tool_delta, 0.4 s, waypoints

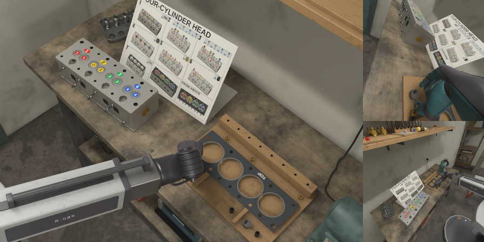R 17 1224 708, 11 99 1, -8 0 100, 33, tips 15 23 122, 24 71 123, 6 71 123, -9 31 78, -18 33 70. Base. Camera 1274, 0 81 58, 100 0 0

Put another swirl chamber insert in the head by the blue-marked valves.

R507503520500500500500t500500500m500500500r500500499l500500500 B500500500
